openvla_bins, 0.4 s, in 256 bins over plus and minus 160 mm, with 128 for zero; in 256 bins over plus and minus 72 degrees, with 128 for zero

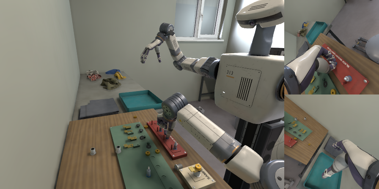R 63 -220 956, 0 94 35, -94 11 -32, 96, tips 15 -12 123, 21 106 124, 4 106 125, -13 107 122, -28 104 102. L 120 183 680, -6 93 36, -2 36 -93, 5, tips 15 -37 125, 24 -56 125, 6 -59 126, -10 -41 63, -21 -39 57. Base. Camera 457, 0 -94 -35

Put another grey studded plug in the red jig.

128 128 128 128 128 128 255 128 128 128 128 128 128 128 128 128 128 128 128 128 128 128 128 132 129 128 134 132 0 128 128 128 128 128 128 128 128 128 128 128 128 128 128 128 128 128 128
